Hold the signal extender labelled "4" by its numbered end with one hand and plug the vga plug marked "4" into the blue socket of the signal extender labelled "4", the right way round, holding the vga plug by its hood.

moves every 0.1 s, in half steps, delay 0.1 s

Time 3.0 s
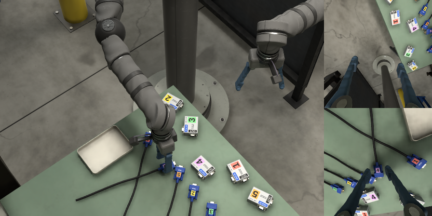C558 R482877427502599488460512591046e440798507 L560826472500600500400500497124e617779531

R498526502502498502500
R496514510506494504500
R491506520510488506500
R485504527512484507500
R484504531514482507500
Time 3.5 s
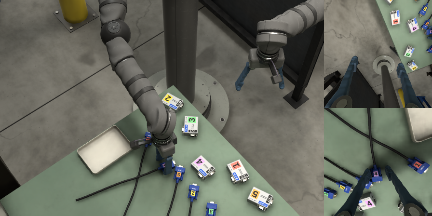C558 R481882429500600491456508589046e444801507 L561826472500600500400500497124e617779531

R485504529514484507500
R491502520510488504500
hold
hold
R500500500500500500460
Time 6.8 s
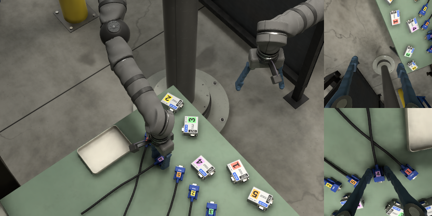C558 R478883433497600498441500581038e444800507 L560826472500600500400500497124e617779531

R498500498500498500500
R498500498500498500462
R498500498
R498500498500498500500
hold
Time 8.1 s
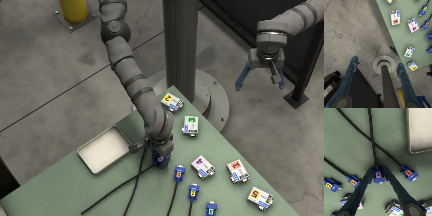C558 R478883432497600498440500580029e444800507 L560826472500600500400500497124e617779531

R500432500483496511500e434466491
R496414502475492511500e406458494
R496412506468486502500
R498420508466480494500
R498434510465476486500
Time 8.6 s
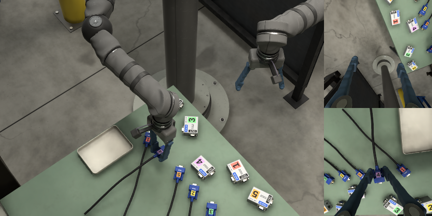C558 R477868433491598481436509576029e430793506 L561826472500600500400500497124e617779531

R500440510467474482500
R498446510467474480500
R500448510467474478500
R498452510467474478500
R500454510467474478500
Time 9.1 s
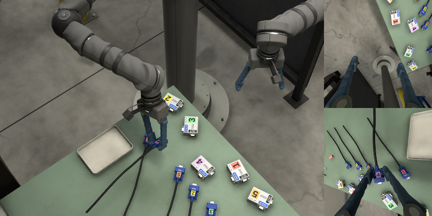C558 R477855434510590457426536557029e406791511 L560826472500600500400500497124e617779531

R498456510467472478500
R500456510467472476500
R498456510467472476500
R498460510469474478500
R498472508479482485500e454510536
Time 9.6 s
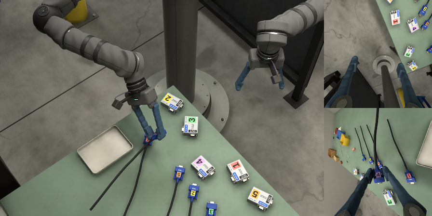C558 R477846437533573441425559530029e387796521 L560826472500600500400500497124e617779531

R500486504488490491500e473482515
Re490460500
Re496448492
R498494502496496496500e490458502 L492506494498498500460
R498482506486488489500 L477518481496492498460
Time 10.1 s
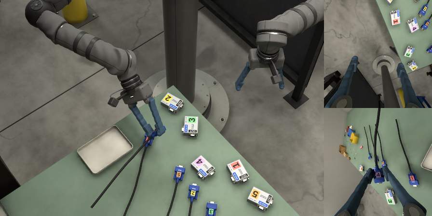C558 R477843437541567438427565521029e381793525 L560826472500600500400500497124e617779531

R496470508477478483500 L458536466492484496460
R497464512471474479500 L440552451488476495500
R497460512469472476500 L429562441484470493500
R497460514469472476500 L421566434482468493460
R495460512469472474500 L417568432480468493475
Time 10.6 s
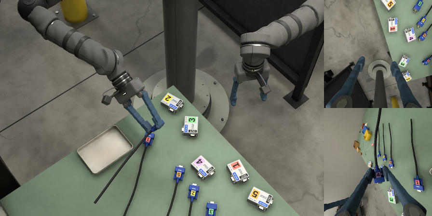C558 R476837439558549436434575498029e374793531 L550835463504600494402503482084e609783525

R495462514469472474500 L417570432480468493500
R497462512469472474500 L417570430480466493500e406544459
R495460512467472476500e494436498 L417570432480466493500
R493460512467472476500 L415572432480466493500
R493462516469472476500 L417570432478466493500
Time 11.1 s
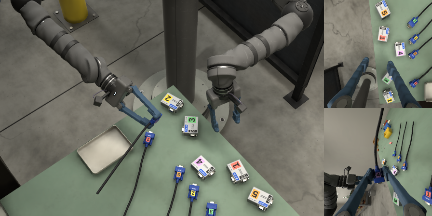C558 R476828442578523441452581468029e369789536 L532850448513598484409505458060e589790515

R497462518469470476500 L417570432478468493500
R497462518469470476500 L419568432478468493500
R497464518469470476500 L425564436480470495500
R495464518469470476500 L434554447482474495500
R495462518469472474500 L452540460486482497500
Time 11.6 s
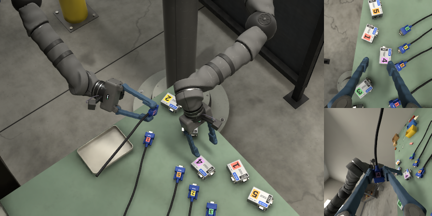C558 R475820445590497457475577442029e370786534 L515865434523594476422502437060e561797510

R495464518469472474500
R495468518473474477500 L488508489
R495472514477478481500
R497480512483484487500 L500500498498500500500
L500500500
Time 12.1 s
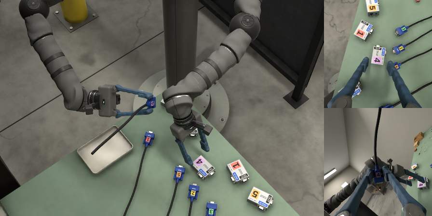C558 R473813449594475478500566425029e376793530 L510869431525593473426500432060e549799511

hold
R500498500
hold
hold
hold
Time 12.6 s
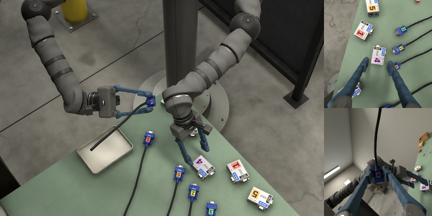C558 R473813449594473481503564423029e377794529 L510869431525593472426500432060e549799511

L502520496
L504538494
L506556494
L506558494500500500500
L506552494
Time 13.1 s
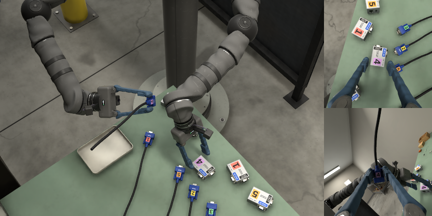C558 R473813449594473481503564423029e377794529 L511874430525593472426500432060e547801512

L504540494
L504522496
hold
hold
L500500500500500500460
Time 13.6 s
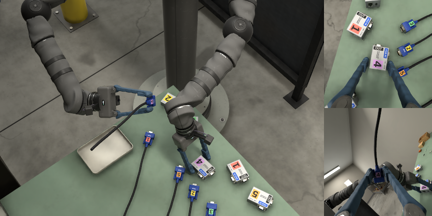C558 R473813449594473481503564423029e377794529 L512882429525593473426500432060e544805513

L500500500500500500460
L500500500500500500460
hold
L500500500500500500460
L500500500500500500490
L500500500500500500490
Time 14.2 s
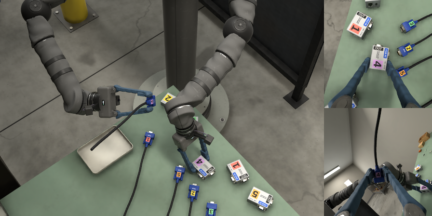C558 R473813449594473481503564423029e377794529 L512882429526593473426500432049e544805513

L500500500500500500490
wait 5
L500482500
L498462502500500502500
L493434512501502512500e561470485
L487418525503504522500
L482412539504504534500
L478416551506506542500
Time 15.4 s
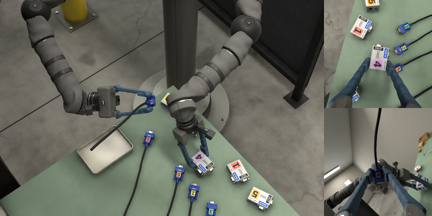C558 R473813449594473481503564423029e377794529 L511873431520594472426496433049e552801511

L475426555506506546500
L475432557506508548500
L475436557506506548500
L473438557506508548500
L473440557506508548500
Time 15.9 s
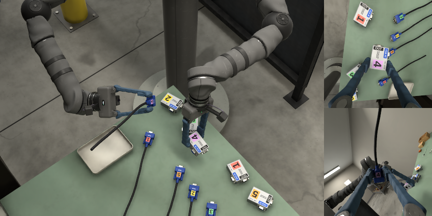C558 R473813449594473481503564423029e377794529 L506857442488596474428474436049e577800513

L473442557506508548500
L475444555506506548500
R502498500 L475446555506506548500
R514498499 L473446555506508548500
R530496497 L473444555504508548500
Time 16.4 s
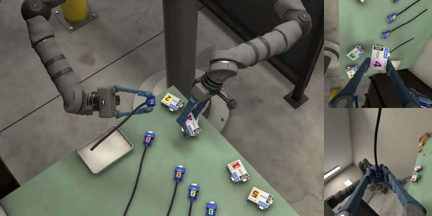C558 R473813449594473481503564423029e377794529 L501845454455587479437452438049e593805519

R550496498500500502500 L475446555504508548500
R564498501500502504500 L477446555504508548500
R562508509 L477448555506508548500
R549518516500502504500 L477448553504508546500
R531524520 L482456545504506540500
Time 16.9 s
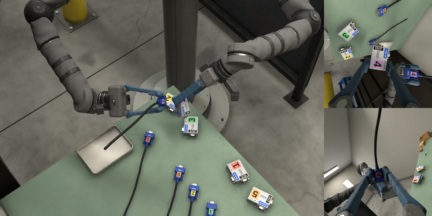C558 R483812449595474481501563423029e380794526 L495833466426566485454435440049e603814528

R517522519 L484464535503504530500
L491478522501502518500
hold
R500502502
L500500500
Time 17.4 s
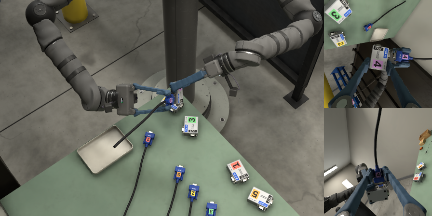C558 R488816453595475480500564423029e381796526 L492826472414550488466428440049e607820534

hold
hold
R502504502
R504506506500498498500
R506508506
